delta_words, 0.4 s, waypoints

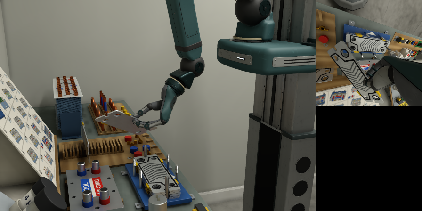R -66 335 1004, -96 29 1, 22 76 -61, 0, tips 15 41 124, 21 54 126, 4 55 125. Base. Camera 526, 0 28 96, 100 0 0

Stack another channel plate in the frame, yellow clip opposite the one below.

R right 62 down 51 near 33 tipaway 18 ccw 28 tipleft 15 open 1t500514495i500489496m500495498 B500500500
